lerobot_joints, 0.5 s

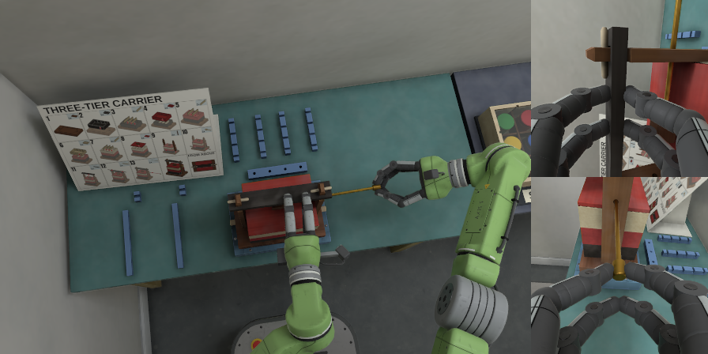R joints 32 -5 75 18 115 -146 33, 490 -222 196, 7 87 -49, 99 0 14, 6, tips 18 -11 145, 18 11 145, -18 4 146, -18 -5 145. L joints -53 -51 64 92 -40 -68 79, 468 -20 270, 95 -7 -29, -29 0 -96, 7, tips 18 9 146, 18 -14 146, -18 -15 145, -18 8 145. Torso joints 775. Base. Camera 268 67 1235, 26 -3 -96, -14 -99 -1
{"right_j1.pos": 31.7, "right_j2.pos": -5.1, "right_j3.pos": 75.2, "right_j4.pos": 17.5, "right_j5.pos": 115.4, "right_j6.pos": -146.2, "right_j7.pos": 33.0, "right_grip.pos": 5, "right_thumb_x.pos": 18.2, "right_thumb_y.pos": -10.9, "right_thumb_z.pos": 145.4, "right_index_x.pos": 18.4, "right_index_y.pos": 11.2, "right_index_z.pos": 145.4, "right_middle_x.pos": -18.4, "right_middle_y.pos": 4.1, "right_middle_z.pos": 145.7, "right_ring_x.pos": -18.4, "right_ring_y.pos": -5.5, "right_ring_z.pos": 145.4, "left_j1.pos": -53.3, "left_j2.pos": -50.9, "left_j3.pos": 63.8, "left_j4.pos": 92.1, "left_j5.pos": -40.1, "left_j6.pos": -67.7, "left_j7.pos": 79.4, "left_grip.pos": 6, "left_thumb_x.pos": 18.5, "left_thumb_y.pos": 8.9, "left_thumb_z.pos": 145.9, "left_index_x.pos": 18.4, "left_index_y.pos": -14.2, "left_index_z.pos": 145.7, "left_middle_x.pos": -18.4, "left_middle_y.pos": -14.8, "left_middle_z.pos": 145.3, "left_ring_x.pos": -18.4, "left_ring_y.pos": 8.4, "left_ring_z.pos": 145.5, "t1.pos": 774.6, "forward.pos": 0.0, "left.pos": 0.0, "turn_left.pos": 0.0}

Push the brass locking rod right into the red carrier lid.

{"right_j1.pos": 30.5, "right_j2.pos": -7.0, "right_j3.pos": 75.9, "right_j4.pos": 19.1, "right_j5.pos": 114.5, "right_j6.pos": -144.6, "right_j7.pos": 32.7, "right_grip.pos": 0, "right_thumb_x.pos": 18.4, "right_thumb_y.pos": 10.0, "right_thumb_z.pos": 134.2, "right_index_x.pos": 18.4, "right_index_y.pos": -20.2, "right_index_z.pos": 127.0, "right_middle_x.pos": -18.4, "right_middle_y.pos": -26.5, "right_middle_z.pos": 124.9, "right_ring_x.pos": -18.4, "right_ring_y.pos": 24.1, "right_ring_z.pos": 125.7, "left_j1.pos": -53.4, "left_j2.pos": -50.8, "left_j3.pos": 63.9, "left_j4.pos": 91.9, "left_j5.pos": -39.8, "left_j6.pos": -67.9, "left_j7.pos": 79.4, "left_grip.pos": 0, "left_thumb_x.pos": 18.5, "left_thumb_y.pos": -15.1, "left_thumb_z.pos": 131.9, "left_index_x.pos": 18.4, "left_index_y.pos": 17.9, "left_index_z.pos": 128.1, "left_middle_x.pos": -18.4, "left_middle_y.pos": 16.1, "left_middle_z.pos": 128.4, "left_ring_x.pos": -18.4, "left_ring_y.pos": -19.6, "left_ring_z.pos": 129.5, "t1.pos": 774.5, "forward.pos": -0.1, "left.pos": 0.1, "turn_left.pos": 0.0}
